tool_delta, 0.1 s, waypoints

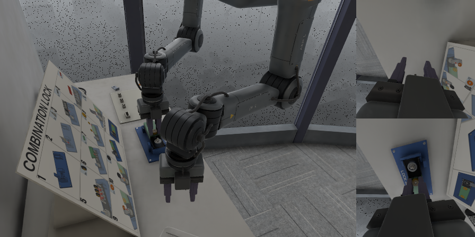R -74 535 650, 0 100 0, -94 0 -34, 17. L 13 505 365, 0 100 0, -100 0 -6, 49. Base. Camera 595, 1 60 80, 100 -2 0

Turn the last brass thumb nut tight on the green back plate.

R500500500500500553492 L500500500 B500500500
